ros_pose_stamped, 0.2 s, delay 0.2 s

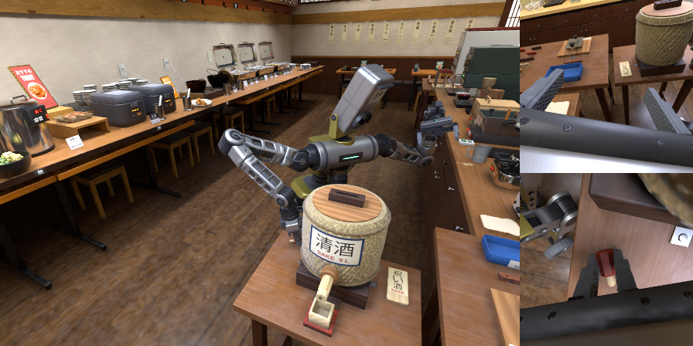R 249 -305 716, 9 24 -97, 93 -36 0, 21. L 265 277 1057, 71 -64 -30, -70 -61 -37, 110. Base. Camera 1010 -701 1446, -85 27 -45, 32 95 -3
right_pose: {position: {x: 0.2494, y: -0.3047, z: 0.7165}, orientation: {x: -0.817, y: -0.561, z: -0.108, w: 0.075}}
right_gripper: {position: 0.0210}
left_pose: {position: {x: 0.2654, y: 0.2773, z: 1.0568}, orientation: {x: 0.679, y: -0.432, z: 0.584, w: 0.100}}
left_gripper: {position: 0.1100}
base: {forward: 0.0000, left: 0.0000, turn_left: 0.000}

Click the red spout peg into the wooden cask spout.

right_pose: {position: {x: 0.2499, y: -0.3055, z: 0.7204}, orientation: {x: -0.817, y: -0.562, z: -0.110, w: 0.074}}
right_gripper: {position: 0.0000}
left_pose: {position: {x: 0.2652, y: 0.2771, z: 1.0569}, orientation: {x: 0.679, y: -0.432, z: 0.584, w: 0.100}}
base: {forward: -0.0001, left: 0.0001, turn_left: 0.000}
